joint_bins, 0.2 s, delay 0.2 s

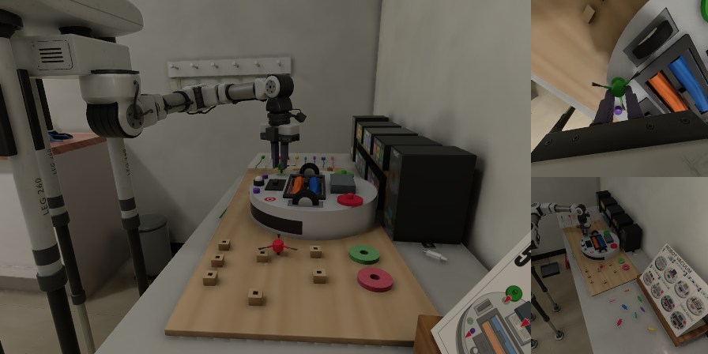R joints -83 94 83 118 83 94 86, 630 169 116, 0 0 -100, 85 -53 0, 20. Torso joints 638. Base. Camera 720 -696 339, -15 95 -29, 99 15 -2

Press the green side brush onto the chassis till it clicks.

128 128 129 128 129 128 128 0 128 128 128 128
